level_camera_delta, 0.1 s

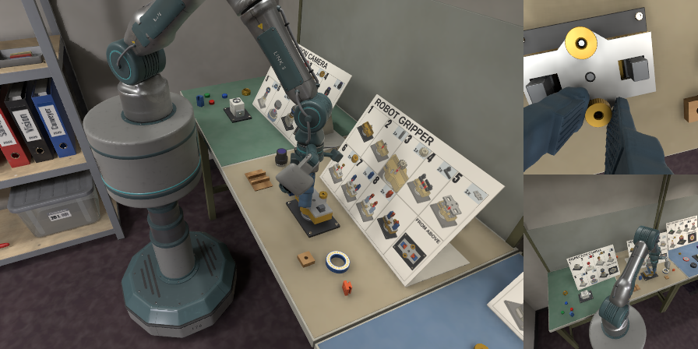R 113 631 659, -1 99 -14, -8 -14 -99, 21. Base. Camera 706, 0 63 77, 100 0 0

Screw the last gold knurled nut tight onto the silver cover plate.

R501499499499500500515 B500500500
